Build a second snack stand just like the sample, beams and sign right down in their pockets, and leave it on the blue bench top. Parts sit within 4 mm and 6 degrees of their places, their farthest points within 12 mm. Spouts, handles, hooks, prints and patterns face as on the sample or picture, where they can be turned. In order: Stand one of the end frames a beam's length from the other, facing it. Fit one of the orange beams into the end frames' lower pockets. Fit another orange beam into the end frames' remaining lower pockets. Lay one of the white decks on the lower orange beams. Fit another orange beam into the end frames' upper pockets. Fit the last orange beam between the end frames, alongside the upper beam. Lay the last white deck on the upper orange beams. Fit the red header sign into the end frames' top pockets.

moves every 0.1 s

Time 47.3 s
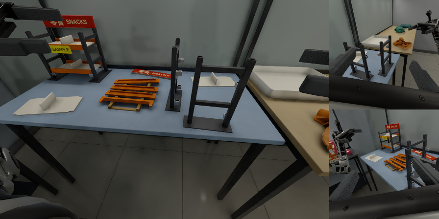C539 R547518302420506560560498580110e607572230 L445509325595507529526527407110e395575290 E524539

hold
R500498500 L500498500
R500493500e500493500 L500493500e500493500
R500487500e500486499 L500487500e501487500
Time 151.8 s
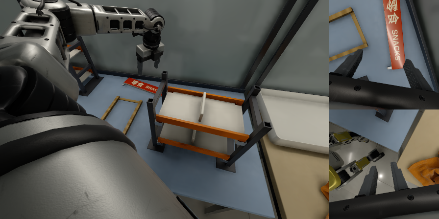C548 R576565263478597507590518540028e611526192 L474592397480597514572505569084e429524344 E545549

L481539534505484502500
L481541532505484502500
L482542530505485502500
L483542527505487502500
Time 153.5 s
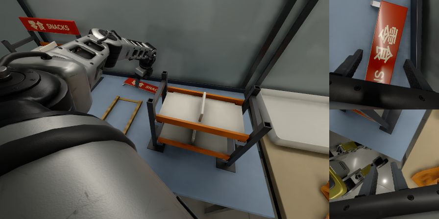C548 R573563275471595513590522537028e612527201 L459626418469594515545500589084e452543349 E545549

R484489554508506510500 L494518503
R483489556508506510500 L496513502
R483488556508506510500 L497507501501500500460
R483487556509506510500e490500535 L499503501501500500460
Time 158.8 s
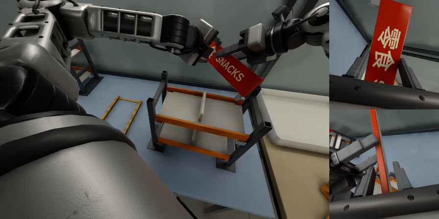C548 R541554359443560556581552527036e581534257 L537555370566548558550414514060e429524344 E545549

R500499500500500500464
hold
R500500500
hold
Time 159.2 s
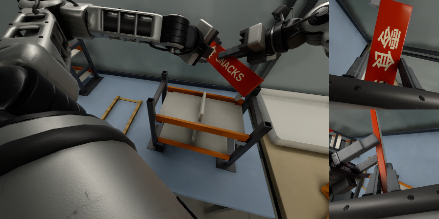C548 R541554359443560556581552527012e581534257 L538555370566548558550414514060e429524344 E545549

L500500500500500500524
hold
hold
hold
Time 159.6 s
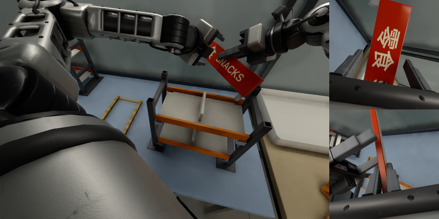C548 R541554359443560556581552527012e581534257 L538555370566548558550414514084e429524344 E545549

L499499499
L496497496
R500499499500499499500 L490494493
R498497497501497498500 L480491491500502500500
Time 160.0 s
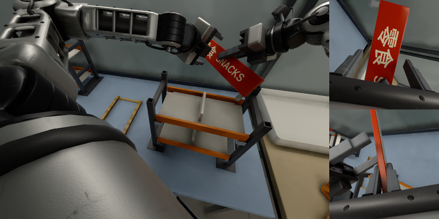C548 R541554358443560555581551528012e581534257 L534553368566548558550414514084e427524343 E545549

R496495494502495496500 L470490490500505500500
R494493490503491494500 L460492494500509500500
R493491488504488492500 L455496498499512500500
R492491488505487492500 L454501501499513500500
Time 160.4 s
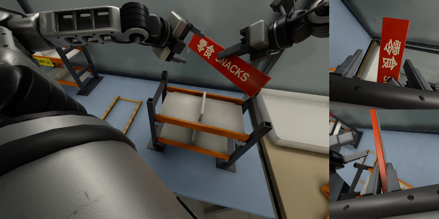C548 R539551354441563550581541542012e582532257 L517550366574548547551414508084e408529331 E545549

R492492490505487492500 L456503502500514500500
R492493490505487493500 L457506501500514500500e469516458
R491493490506486494500 L456509499500514500500e476518460
R492494490506485494500 L454511495500514500500e480520460
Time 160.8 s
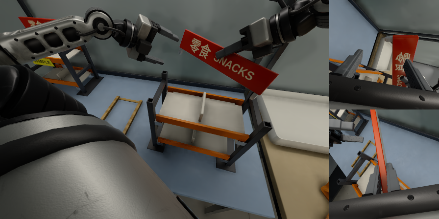C548 R535548350438566543573529561012e582530257 L497554366582548532551414498084e393536312 E545549

R492494491506484493500 L451513491500515500500e485523461
R491494491507484493500 L451515488501515500500e490522465
R490493491507483494500 L456514488501513501500e494520471
R491493491506483495500 L463512488501511501500
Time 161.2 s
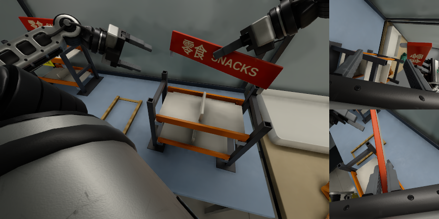C548 R531545346435568534558515580012e580528258 L477559362586548516550414487084e388546296 E545549

R493494494506483495500 L474509491501508501500
R495495495506483495500 L485506495500505501500
R498495496505483495500 L494503498
R501496497505485495500
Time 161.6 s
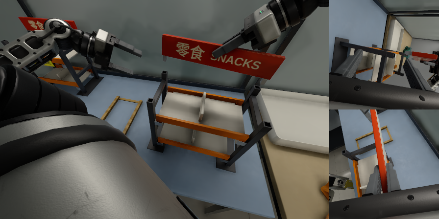C548 R530543344433571523536504593012e575525262 L471561359587548511549414484084e388548292 E545549

R503497498504489496500 L500500500
R503499498502493498500
R501500499501496499500
hold
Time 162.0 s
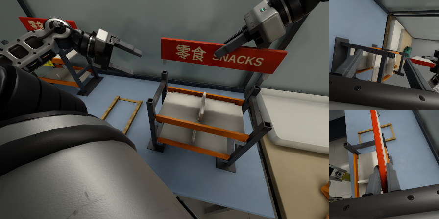C548 R530543343433572519527500596012e571523263 L471561360587548511549415484084e388548292 E545549

hold
R501502500
R501506501
R500511501
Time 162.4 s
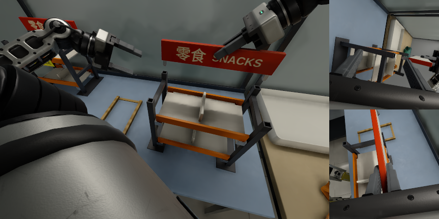C548 R531545343433572519527500596012e572524263 L471561360587548511549415484084e388548292 E545549

R499514500
R500515500
R500515500
R500514500
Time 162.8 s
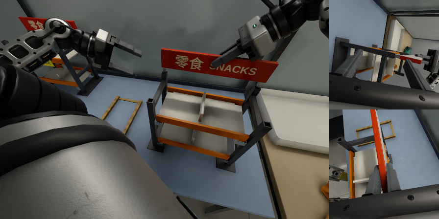C548 R530551343433572519527500596012e573527263 L471561360587548511549415484084e388548292 E545549

R500512500
R500511500
R500510500
R500508500
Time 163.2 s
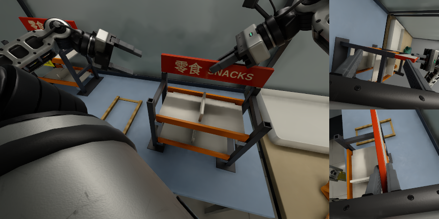C548 R530555343433572519527500596012e573530262 L471561360587548511549415484084e388548292 E545549

R500506500
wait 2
R500501500
R500500500499500500521
hold
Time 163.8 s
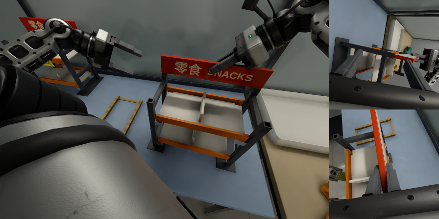C548 R530556343433572519527500596018e573531262 L471561360587548511549415484084e388548292 E545549

hold
hold
R501498500
R505493499
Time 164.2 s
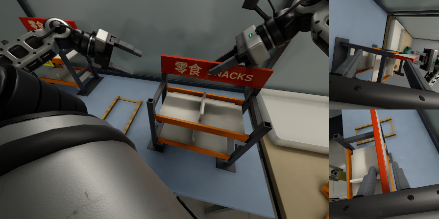C548 R531555343433572518527500596033e573530263 L471561360587548511549415484084e388548292 E545549

R511485496
R518475491
R522466485
R524462478
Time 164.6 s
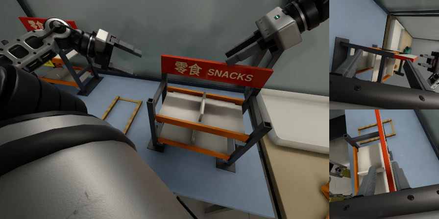C548 R539543338433572519527500596033e578526260 L471561360587548511549415484084e388548292 E545549

R524460474
R523462473
R520466475
R515474480
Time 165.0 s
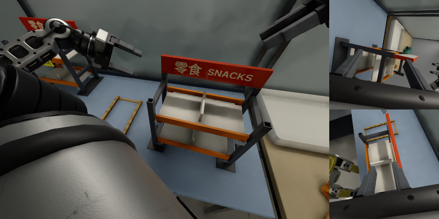C548 R548527327433572519527500596033e587519252 L471561360587548511549415484084e388548292 E545549

R510482486
R505491493500500500500
hold
hold
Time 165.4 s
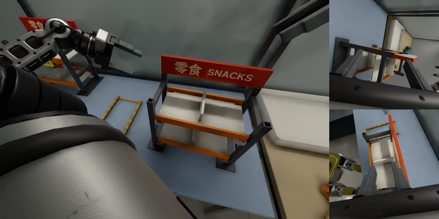C548 R550524324433572519527500596033e589517250 L471561360587548511549415484084e388548292 E545549

hold
hold
hold
hold
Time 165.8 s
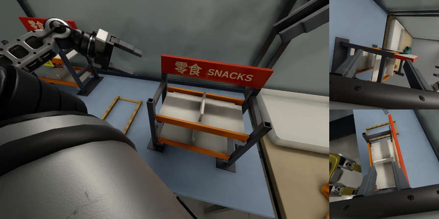C548 R550524325433572519527500596033e589517250 L471561360587548511549415484084e388548292 E545549

hold
hold
hold
hold
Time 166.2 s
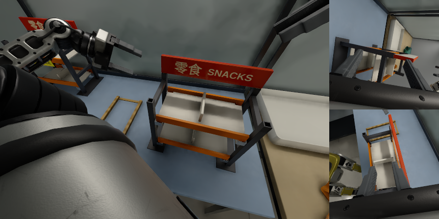C548 R550524325433572519527500596033e589517250 L471561360587548511549415484084e388548292 E545549

done
